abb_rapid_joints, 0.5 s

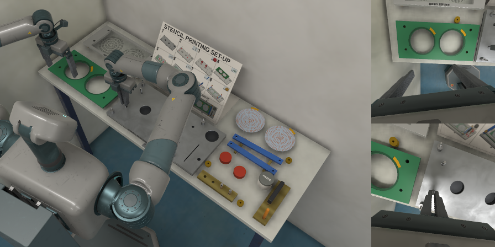R joints 96 -4 -103 84 -83 77 -92, 552 150 57, 0 0 -100, -2 -100 0, 9. L joints 101 70 -92 111 -84 96 -139, 520 439 159, 0 0 -100, 0 -100 0, 128. Torso joints 684. Base. Camera -203 -545 1339, 50 26 -83, 46 -89 0
T_ROB_R: MoveAbsJ [96.1,-3.8,-103.0,84.1,-82.8,77.1,-92.5], vmax, fine, tool0;
T_ROB_R: g_MoveTo 8.6;
T_ROB_L: MoveAbsJ [101.0,70.3,-92.5,111.0,-83.8,95.9,-139.0], vmax, fine, tool0;
T_ROB_L: g_MoveTo 128.0;
Set_torso [684.4];
Set_base [0.0,0.0,0.0];

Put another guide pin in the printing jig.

T_ROB_R: MoveAbsJ [94.8,-4.0,-103.9,83.6,-83.8,76.3,-92.5], vmax, fine, tool0;
T_ROB_R: g_MoveTo 0.0;
T_ROB_L: MoveAbsJ [101.0,70.2,-92.5,110.8,-83.8,95.9,-139.1], vmax, fine, tool0;
Set_base [0.0,-0.1,0.0];
